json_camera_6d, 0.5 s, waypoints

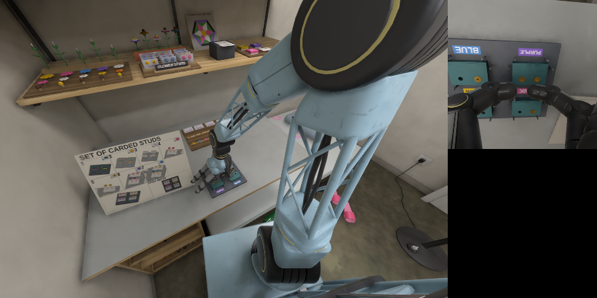R -29 153 776, -8 71 70, -88 28 -38, 14, tips 0 -20 157, 30 124 157, 0 17 160, -30 125 157. Base. Camera 1496, 0 -69 -72
{"arm": {"position": [-0.029, 0.153, 0.776], "rotation": [0.466, 0.642, -0.609, -0.881, 0.278, -0.382], "gripper": 0.014, "thumb": [0.000, -0.020, 0.157], "index": [0.030, 0.124, 0.157], "middle": [0.000, 0.017, 0.160], "ring": [-0.030, 0.125, 0.157]}, "base": [0.000, 0.000, 0.000]}

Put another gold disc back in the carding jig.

{"arm": {"position": [-0.027, 0.027, 0.866], "rotation": [0.467, 0.640, -0.609, -0.881, 0.284, -0.378], "gripper": 0.014, "thumb": [0.000, -0.020, 0.157], "index": [0.030, 0.124, 0.158], "middle": [0.000, 0.017, 0.160], "ring": [-0.030, 0.125, 0.157]}, "base": [0.000, 0.000, 0.000]}
